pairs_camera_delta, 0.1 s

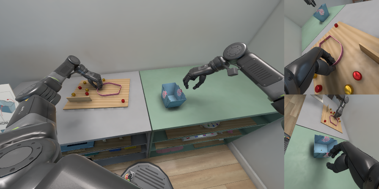R 279 -45 540, 2 68 73, -94 -24 25, 22, tips 15 28 125, 24 65 125, 6 65 125, -10 40 66, -21 39 60. L -335 -50 722, 1 69 73, -100 -4 6, 0, tips 15 -39 124, 23 -52 125, 6 -53 125, -10 -40 64, -21 -39 57. Base. Head 22 44. Camera 508, -2 -69 -73

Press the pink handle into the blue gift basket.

R: position x=+0 y=+0 z=+0 rotation rx=+0.0 ry=+0.0 rz=+0.1 grip=-1 thumb thumb_x=+0 thumb_y=+0 thumb_z=+0 index index_x=+0 index_y=+0 index_z=+0 middle middle_x=+0 middle_y=+0 middle_z=+0 ring ring_x=+0 ring_y=+0 ring_z=+0 little little_x=-1 little_y=+0 little_z=+0 | L: position x=+0 y=+0 z=+0 thumb thumb_x=+2 thumb_y=-15 thumb_z=-6 index index_x=-2 index_y=+7 index_z=-3 middle middle_x=-1 middle_y=+8 middle_z=-4 ring ring_x=+0 ring_y=+0 ring_z=-3 little little_x=+1 little_y=+0 little_z=-2 | base forward=+0 left=+0 turn_left=+0.0
